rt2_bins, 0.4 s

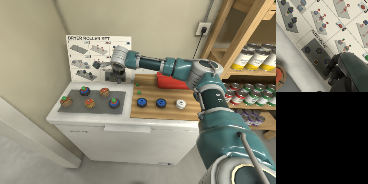R 657 -169 106, 0 0 -100, 99 -15 0, 19, tips 17 23 107, 17 71 108, 6 44 74, -10 40 66, -22 39 60. Base. Head -26 46. Camera 126 -40 553, 62 -31 -72, -45 -90 0

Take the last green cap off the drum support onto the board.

0 132 200 128 128 128 128 204 128 128 128 128 128 128 128 128 128 128 128 128 128 128 128 128 128 128 128 128
